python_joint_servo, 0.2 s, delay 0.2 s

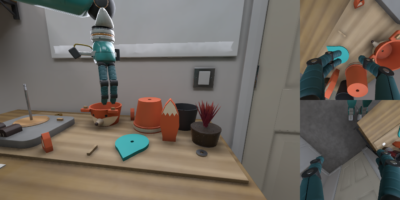R joints 127 58 -74 85 -58 111 152, 418 -135 407, 0 0 -100, 0 100 0, 126, tips 0 -75 146, 12 74 147, -12 74 147. L joints 78 105 -71 112 -74 82 96, 359 438 144, -2 -3 -100, 31 95 -4, 41, tips 0 30 146, 12 -29 147, -12 -29 147. Torso joints 479. Base. Head 46 13. Camera 173 67 226, 68 70 -22, 72 -70 0
right.servo_j([2.217, 1.005, -1.283, 1.475, -1.017, 1.930, 2.650])
right.gripper.move(0.126)
right.move_thumb(0.000, -0.075, 0.146)
right.move_index(0.012, 0.074, 0.147)
right.move_middle(-0.012, 0.074, 0.147)
left.servo_j([1.368, 1.838, -1.246, 1.955, -1.283, 1.425, 1.683])
left.gripper.move(0.041)
left.move_thumb(0.000, 0.030, 0.146)
left.move_index(0.012, -0.029, 0.147)
left.move_middle(-0.012, -0.029, 0.147)
torso.move(0.479)
base.move(0.000, 0.000, 0.000)
head.move(0.800, 0.226)

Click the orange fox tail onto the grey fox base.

right.servo_j([2.216, 1.005, -1.283, 1.474, -1.016, 1.929, 2.649])
left.servo_j([1.529, 1.504, -1.258, 1.754, -1.318, 1.560, 1.486])
left.move_index(0.012, -0.028, 0.147)
head.move(0.798, 0.226)
